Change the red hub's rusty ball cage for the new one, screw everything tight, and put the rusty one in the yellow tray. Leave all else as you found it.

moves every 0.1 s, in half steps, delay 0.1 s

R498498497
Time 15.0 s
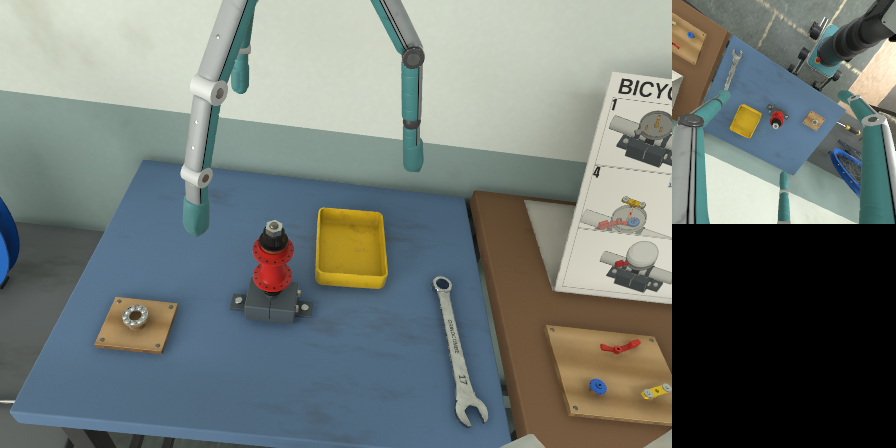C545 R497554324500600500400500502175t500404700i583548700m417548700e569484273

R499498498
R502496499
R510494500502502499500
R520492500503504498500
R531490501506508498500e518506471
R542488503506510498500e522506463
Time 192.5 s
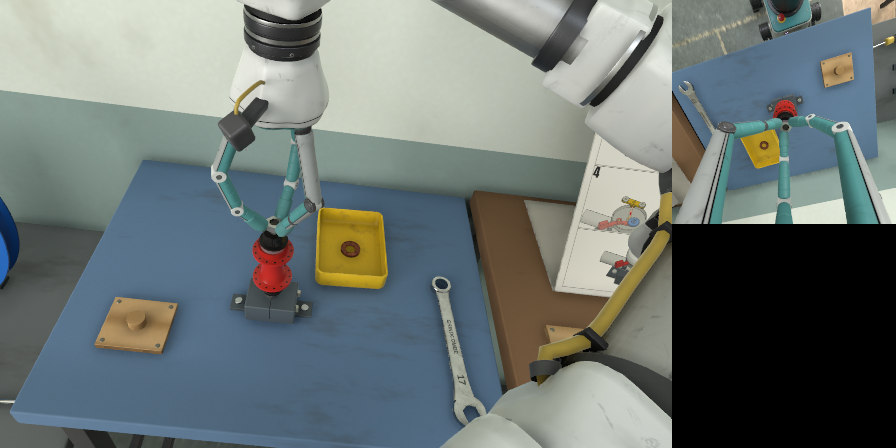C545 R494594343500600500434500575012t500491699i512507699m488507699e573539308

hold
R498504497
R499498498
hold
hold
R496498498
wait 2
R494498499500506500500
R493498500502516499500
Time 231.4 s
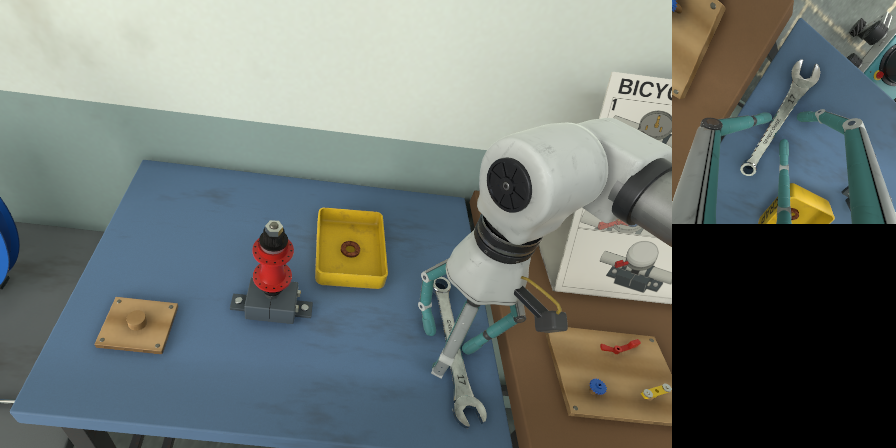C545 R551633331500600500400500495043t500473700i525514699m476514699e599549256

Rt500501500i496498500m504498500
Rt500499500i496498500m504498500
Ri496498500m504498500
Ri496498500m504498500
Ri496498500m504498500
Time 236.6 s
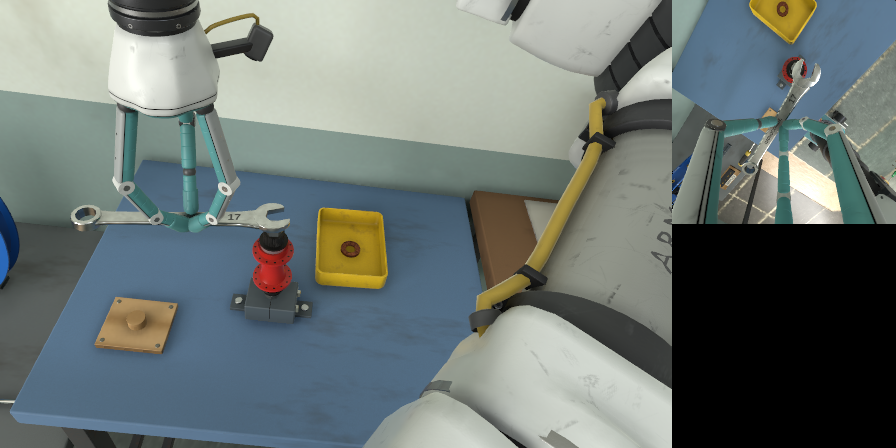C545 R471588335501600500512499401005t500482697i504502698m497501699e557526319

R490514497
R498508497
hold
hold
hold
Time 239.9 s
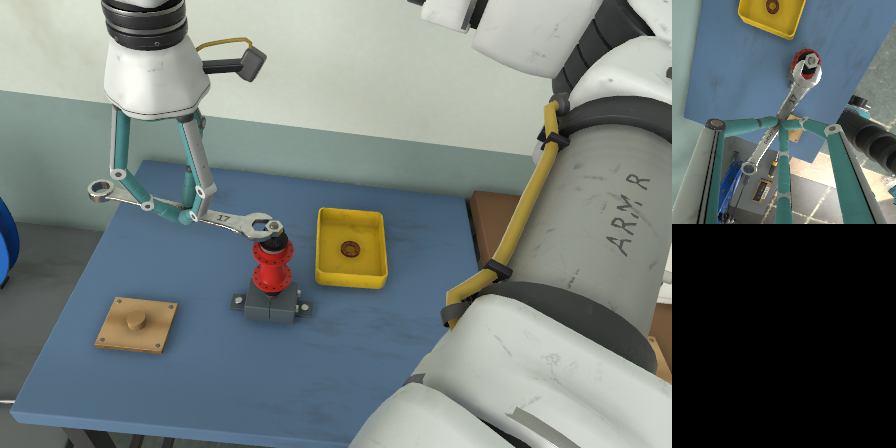C545 R468595344501600501482502402005t500482697i503502698m497501699e554528322

R512498496
R510496497500500500500
R508496497
R506496498
hold
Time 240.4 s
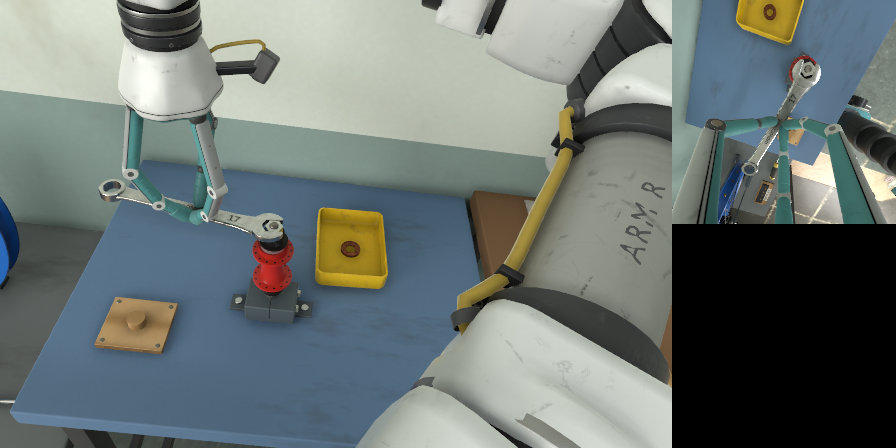C545 R471595345501600502479502402005t500482697i504502698m497501699e556528320

hold
hold
R498498501500506500500
R498498507500514500500
R500498513500522500500
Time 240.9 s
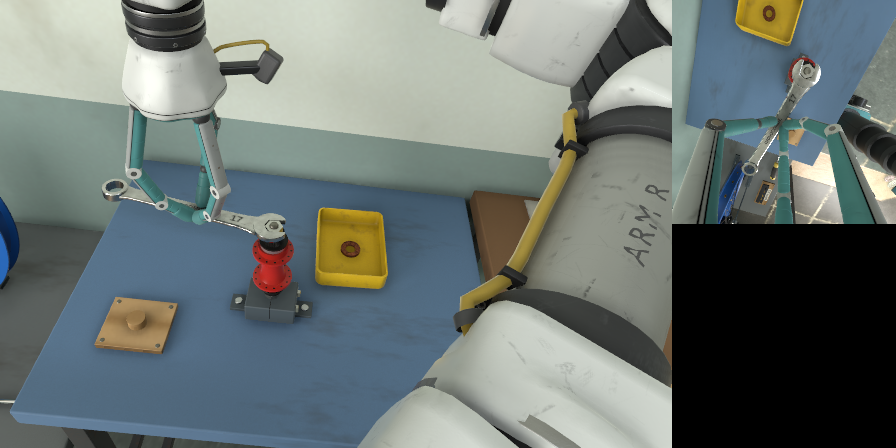C545 R472595345500600502478502402005t500482697i504502698m497501699e556528320

R501496517500526500500
R503496520502530499500e499492498
R504496522502532499500
R506498524502534499500
R507498525500534500500
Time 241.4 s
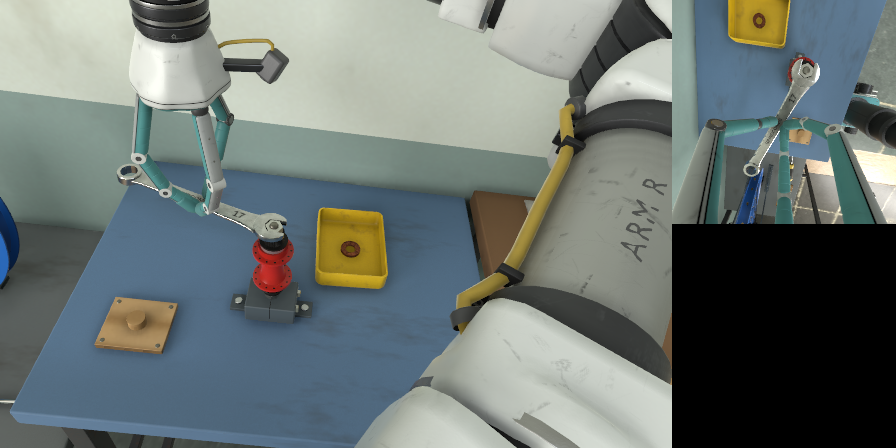C545 R472595349501600502460502408005t500482697i504502699m497502699e556527320

R510498525500534500500
R510496525502534499500i462478476
R511498524502536499500
R514498525502534499500
R514498522502530499500
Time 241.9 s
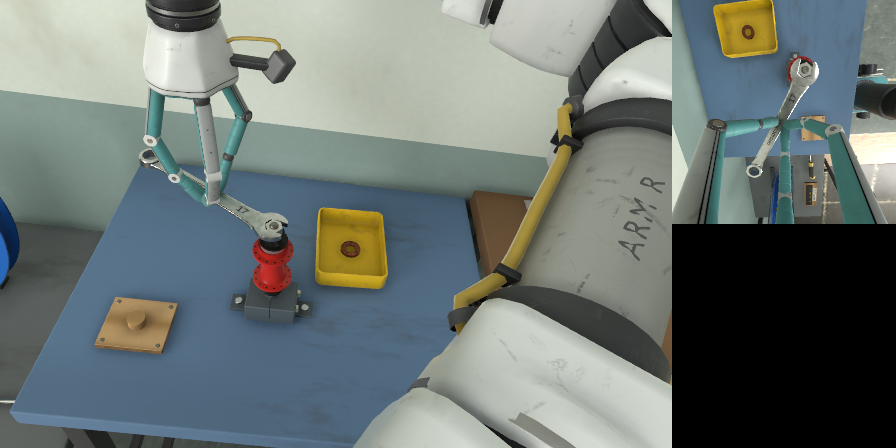C545 R474595353501600501439501420005t500484696i504503699m498504699e556527320

R513498520502526499500
R512498516502520499500
R510498513502516499500
hold
hold
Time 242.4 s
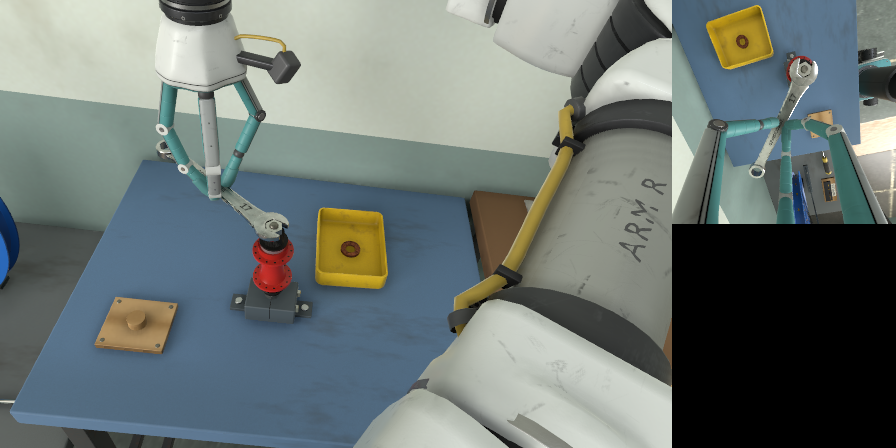C545 R475595356501600500429501430006t500485696i505505699m498505699e556527320

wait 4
R506498505
hold
hold
R508498507503506498500
R509498508503508498500
R510498510502508499500
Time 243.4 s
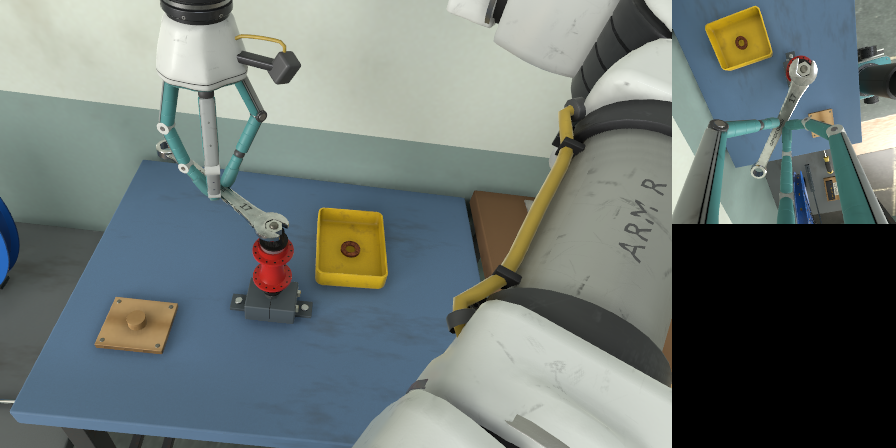C545 R476594356501600500427501432006t500486696i505505699m499506699e556527320

R509498508
hold
Rt500509497i458474474m538473474
Rt500483509i499497500m499495500
Rt500486509i497496500
Rt500489507
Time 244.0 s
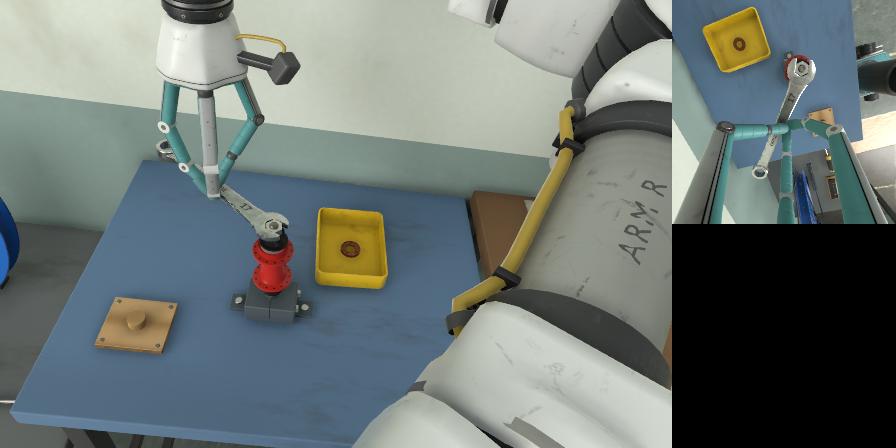C545 R476594356501600500425500434000t500499692i505505700m498507700e557528320

R505500506t500500502i499495499
Rt500504500
R499498498500500500500t500504500i499493498
Rt500505500
Rt500505498i492490496m506487496
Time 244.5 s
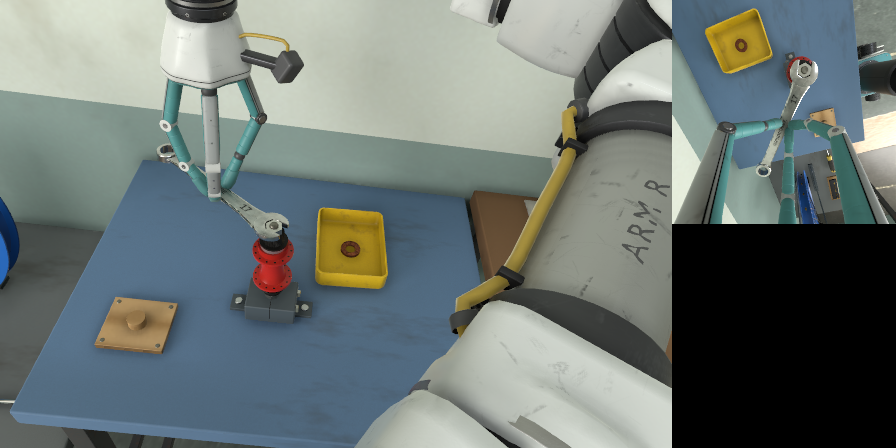C545 R476594357501600500425501434010t500490699i507510701m497511701e557527319

Rt500517493i477481488m521479488
Rt500529486i463473477m535471477
Rt500533484i458471473m539469473
R499500498502498499500m537469473
R498500497502494499500
R496498495
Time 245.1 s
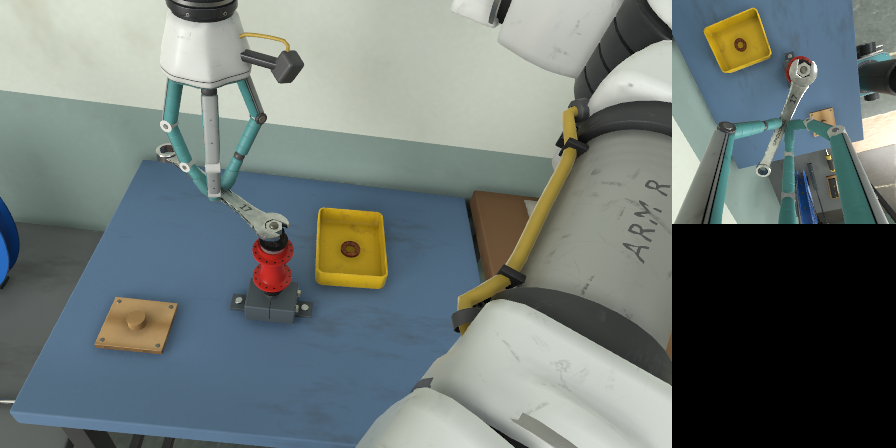C545 R476594357500600500425500434009t500490699i507509701m500510700e557527320

R495498494500492500500
R495498494
R495498494500494500500
hold
hold
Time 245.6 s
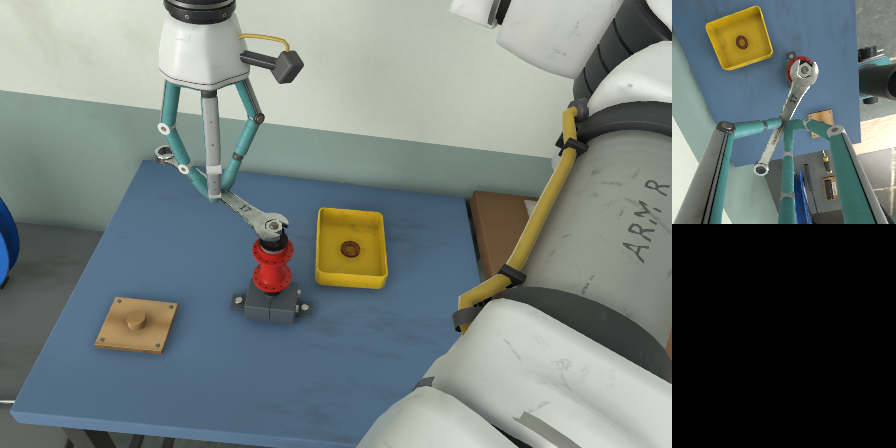C545 R476594356500600500428500431008t500488700i506508701m500509700e556528320

Ri459472473
Rm536471474
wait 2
R498496497
R498494497
R494494499
R488494501
